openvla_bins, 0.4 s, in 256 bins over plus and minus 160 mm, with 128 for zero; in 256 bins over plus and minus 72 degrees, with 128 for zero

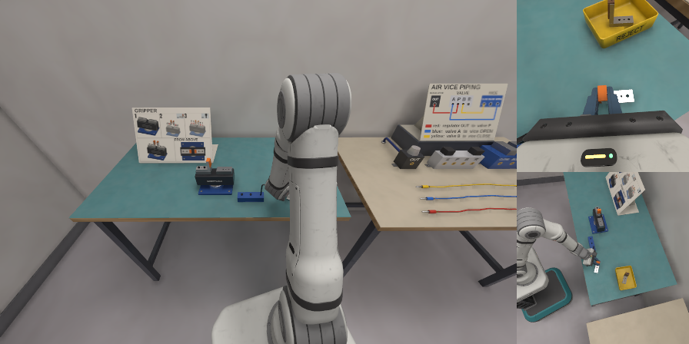R 128 88 847, 28 17 95, 91 28 -32, 15. Base. Head -17 41. Camera 669, 0 -75 -66

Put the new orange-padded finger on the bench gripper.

128 118 119 128 128 128 0 128 128 128 128 128
